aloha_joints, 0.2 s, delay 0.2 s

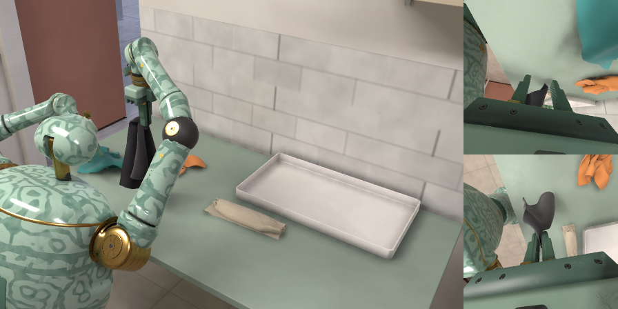R joints 159 7 -88 65 -110 151 96, 478 -22 340, -1 0 -100, 100 0 -1, 7. L joints 113 76 -73 114 -81 96 102, 487 253 119, 0 -64 -77, 100 0 0, 41. Torso joints 110. Base. Camera -445 -943 972, 72 48 -50, 56 -83 2
[1.966, 1.325, -1.266, 1.994, -1.419, 1.674, 1.785, 0.37, 2.776, 0.126, -1.541, 1.143, -1.912, 2.629, 1.676, 0.06, 0.110, 0.000, 0.000, 0.000]

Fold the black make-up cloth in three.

[1.966, 1.325, -1.266, 1.994, -1.419, 1.674, 1.786, 0.37, 2.776, 0.126, -1.541, 1.143, -1.912, 2.630, 1.677, 0.06, 0.110, 0.000, 0.000, 0.000]
